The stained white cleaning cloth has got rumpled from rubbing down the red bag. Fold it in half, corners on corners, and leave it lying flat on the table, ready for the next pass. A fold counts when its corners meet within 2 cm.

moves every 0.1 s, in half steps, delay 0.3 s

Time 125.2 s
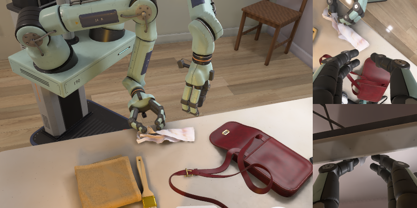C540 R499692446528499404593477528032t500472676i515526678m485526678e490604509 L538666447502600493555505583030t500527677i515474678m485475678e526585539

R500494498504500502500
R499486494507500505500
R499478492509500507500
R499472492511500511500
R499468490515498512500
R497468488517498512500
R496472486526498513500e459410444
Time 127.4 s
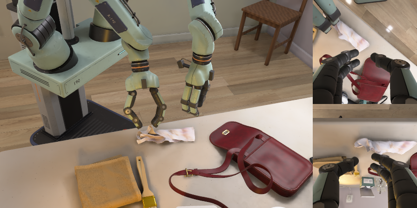C540 R496677437513589456597497523033t500472676i515527678m485527678e432547453 L538666447502600493555505583030t500527677i515474678m485475678e526585539

R497504488538498512500
R497504490533498510500
R499504492525498507500
R500502496513498505500
hold
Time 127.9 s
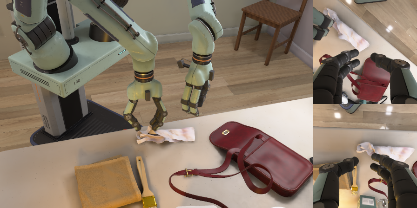C540 R495678434505599486597499525033t500472676i515527678m485527678e425551441 L538666447502600493555505583030t500527677i515474678m485475678e526585539

hold
hold
R500502502500510500500t500501500i500498499m500499500 L498510498t500499500i500502500m500501500
R502502504500520500500t500505500i500494499m500496500 L493520495502500500500t500495500i500505500m500505500
R503500506500532500500i500494500 L489532491504500502500e498524484
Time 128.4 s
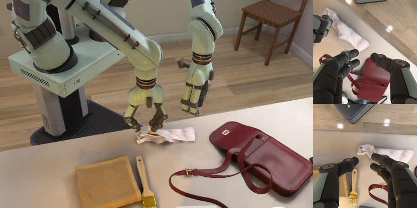C540 R495678434500600500596500527033t500472676i515527678m485527678e424555436 L538666447502600493555505583030t500527677i515474678m485475678e526585539

R503500506500542500500t500505500m500496500 L485538490504500502500t500495500i500505500m500505500e497528476
R503500506500548500500t500502500i500499500m500499500 L485544490504500502500t500495500i500505500m500505500e495530476
R503502508500550500500t500506498i500496498m500495499 L483546488504500502500t500499500i500501500m500501500e493530475
R503502508500550500500t500501500i500499500m500498500 L483546488504500502500t500495499i500504499m500504499e493530475
R503502508500550500500t500502500i500498500 L485544488504500502500t500499500i500502500m500501500e492528481
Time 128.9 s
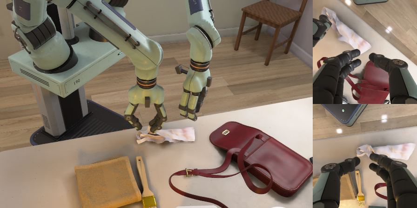C540 R495679434500600500600500505024t500476676i515522678m485523678e425554437 L536672445501600496555503583021t500522677i515479678m485479678e525589536

R503502508500550500500t500498501i500501501 L489540491t500498499i500502499m500502499
R503504506500548500500 L493534495t500494498i500505499m500505499
R503504506500548500500 L498528498498500500500t500501500i500500501m500499500
R501506506500546500500 L498528500496500502500t500498500i500502500m500501500
R501504506500544500500 L498526498t500503502i500498501m500499501
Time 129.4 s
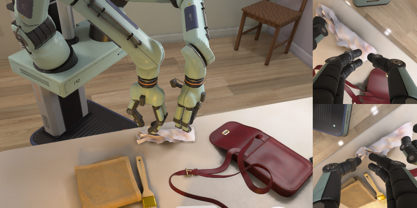C540 R496679436500600500592500461019t500479676i515520678m485521678e428553440 L532684443499600500555501583013t500518676i515483678m485482678e523597530

R500504504500542500500 L498522498
R502504504500534500500 L498518498498500500500
R500504502500524500500 L498514500
R500502502500512500500
hold
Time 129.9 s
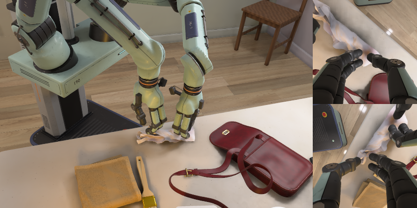C540 R497680438500600500571500430020t500478676i515520678m485521678e430552443 L532691442498600498555502583010t500517676i515484678m485484678e524601529

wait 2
Lt500500499
hold
R502504500
R502510500
R502516498 Lt500500501
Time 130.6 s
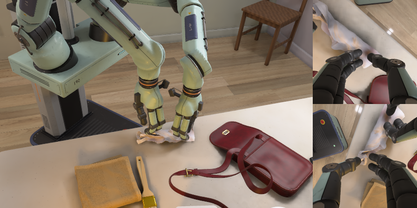C540 R497681438500600500560500420020t500478676i515520678m485521678e431552444 L531693442498600497555503583012t500518676i515484678m485484678e525601530

R502520498
R502522498
R502520498
R502516500
R500512500
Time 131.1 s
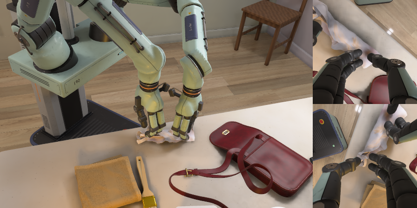C540 R497685438500600500560500420020t500478676i515520678m485521678e432554443 L531693442498600497555503583012t500518677i515484678m485484678e525601530

R500508500
Lt500500499
hold
hold
hold
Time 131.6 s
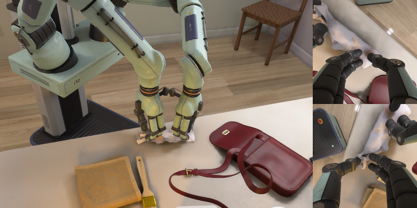C540 R497688437500600500560500420020t500478676i515520678m485521678e435556442 L531693442498600497555503583012t500518677i515484678m485484678e525601530

Rt500503500i500497500m500497500 Lt500500501
Rt500505500i500495500m500496500
hold
Rt500505500i500495500m500496500
Rt500505500i500495500m500496500
Ri500495500m500496500
Rt500505500i500495500m500496500
Rt500504500i500495500m500496500 Lt500501499
